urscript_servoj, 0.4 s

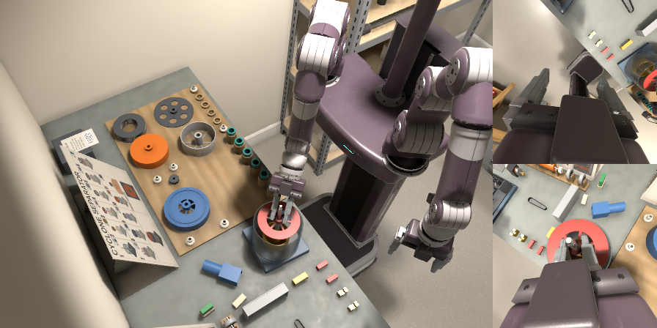R joints -40 25 47 103 0 -38 0, 397 97 183, 52 44 -73, 64 -77 -1, 27. L joints 52 1 20 123 0 35 -20, 234 411 320, 0 1 -100, 53 -85 0, 94. Torso joints 850. Base. Camera 806 540 1313, -31 -47 -82, -85 53 1
servoj([-0.7031, 0.4364, 0.8267, 1.7895, 0.0015, -0.6696, 0.0081]) # right
rq_move(183) # right
servoj([0.9073, 0.0248, 0.3549, 2.1503, -0.0012, 0.6033, -0.3481]) # left
rq_move(0) # left
set_torso([0.850])
set_base([0.000, 0.000, 0.0000])

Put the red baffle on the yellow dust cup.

servoj([-0.7006, 0.6144, 0.8756, 1.6563, 0.0000, -0.7627, 0.0078]) # right
rq_move(254) # right
